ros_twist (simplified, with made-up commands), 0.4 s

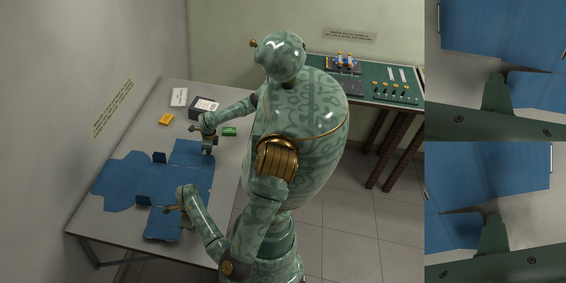R 320 -180 20, 0 0 -100, 6 -100 0, 0. L 300 214 19, 0 1 -100, 4 -100 -1, 0. Base. Camera 85 824 1145, 15 -69 -71, -98 -22 1

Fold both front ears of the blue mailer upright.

right_twist: {linear: {x: -0.003, y: 0.063, z: 0.080}, angular: {x: 0.00, y: 0.00, z: 0.00}}
right_gripper: {position: 0.000}
left_twist: {linear: {x: 0.005, y: -0.065, z: 0.082}, angular: {x: 0.00, y: 0.00, z: 0.00}}
left_gripper: {position: 0.000}
cmd_vel: {linear: {x: 0.000, y: 0.000}, angular: {z: 0.000}}
